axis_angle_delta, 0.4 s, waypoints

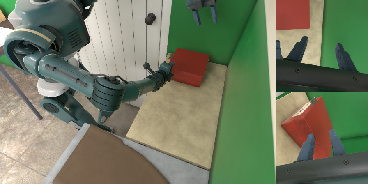R 548 27 135, 45 85 -28, 24 19 95, 33. L 678 73 362, 42 -11 -90, 79 -45 42, 60. Base. Camera 457 -685 752, -8 65 -75, 100 8 -4

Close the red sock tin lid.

right position: -2.3 -5.9 3.2; rotation: 0.29 0.32 0.90 0.2; gripper: 6.0
left position: 0.0 0.0 0.0
base: 0.0 0.0 0.0
